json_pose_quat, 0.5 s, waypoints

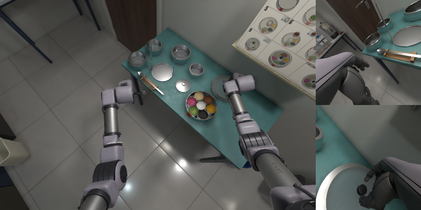R 536 -563 847, 0 0 -100, 76 -64 -1, 21, tips 15 21 124, 23 71 126, 5 43 75, -11 40 66, -27 37 60. L 622 36 893, 0 1 -100, -100 -1 0, 96, tips 15 12 123, 26 -105 124, 5 -106 125, -16 -106 122, -40 -102 103. Base. Camera 214 -15 1674, 35 -9 -93, -26 -97 0
{"right": {"position": [0.536, -0.563, 0.847], "rotation": [0.002, -0.907, -0.422, 0.002], "gripper": 0.021, "thumb": [0.015, 0.021, 0.124], "index": [0.023, 0.071, 0.126], "middle": [0.005, 0.043, 0.075], "ring": [-0.011, 0.040, 0.066], "little": [-0.027, 0.037, 0.060]}, "left": {"position": [0.622, 0.036, 0.893], "rotation": [0.002, -0.709, 0.705, 0.002], "gripper": 0.096, "thumb": [0.015, 0.012, 0.123], "index": [0.026, -0.105, 0.124], "middle": [0.005, -0.106, 0.125], "ring": [-0.016, -0.106, 0.122], "little": [-0.040, -0.102, 0.103]}, "base": [0.000, 0.000, 0.000]}

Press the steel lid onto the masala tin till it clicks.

{"right": {"position": [0.536, -0.564, 0.832], "rotation": [0.001, -0.907, -0.421, 0.001], "gripper": 0.000, "thumb": [0.017, 0.046, 0.118], "index": [0.021, 0.044, 0.117], "middle": [0.005, 0.043, 0.072], "ring": [-0.011, 0.040, 0.063], "little": [-0.027, 0.037, 0.057]}}
